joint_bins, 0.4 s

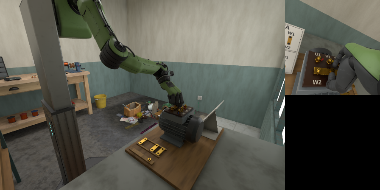R joints -13 42 90 -91 118, 298 -546 190, 5 -14 -99, -37 -92 12, 9, tips 17 30 106, 18 63 107, 7 44 65, -10 42 58. Torso joints 944. Base. Camera -271 -861 469, 68 66 -32, 70 -72 -1

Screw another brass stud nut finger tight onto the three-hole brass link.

73 163 147 228 38 9 128 131 129 128 125 129 128 128 132 128 127 133 128 128 128 128
